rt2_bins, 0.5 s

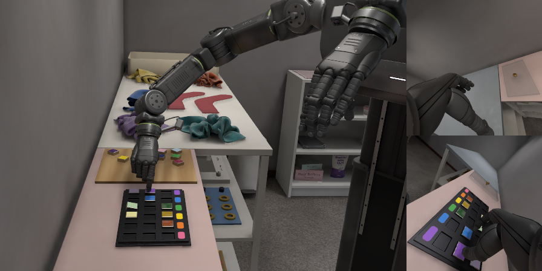R 396 -393 47, 0 0 -100, 66 75 0, 24, tips 13 14 105, 12 64 105, 6 37 57, -8 34 51, -18 33 46. L 465 122 360, 0 0 -100, -100 0 0, 81, tips 13 10 103, 18 -89 104, 3 -90 105, -11 -90 102, -24 -88 86. Base. Camera 967 425 519, -64 -70 -32, -75 66 5

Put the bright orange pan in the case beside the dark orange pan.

0 89 69 129 128 129 64 178 128 128 128 128 128 128 128 128 130 128 128 130 128 128 129 128 128 128 128 128 128 0 128 128 128 128 128 128 128 128 128 128 128 128 128 128 128 128 128 128
